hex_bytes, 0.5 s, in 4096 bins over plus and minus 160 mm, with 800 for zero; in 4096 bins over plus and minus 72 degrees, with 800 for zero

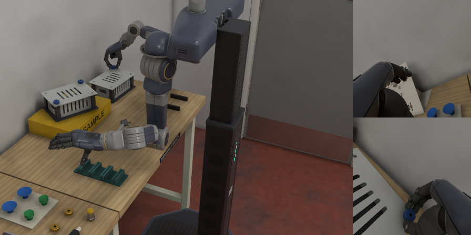R -277 1054 2128, 0 100 0, -98 0 21, 17, tips 14 32 124, 24 64 125, 7 64 125, -10 42 57, -22 41 52. L -321 933 1233, -64 77 4, 77 64 -4, 96, tips 15 12 123, 21 -106 124, 4 -106 125, -13 -107 122, -28 -104 102. Base. Camera 2009, 2 54 84, 100 -4 0

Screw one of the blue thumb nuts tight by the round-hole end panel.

80C8127FC800804E4EFAD8008008008008008008008008007F48097FB8008008007FD7FF803800800800000800800800800800800800800800800800800800800800800800800
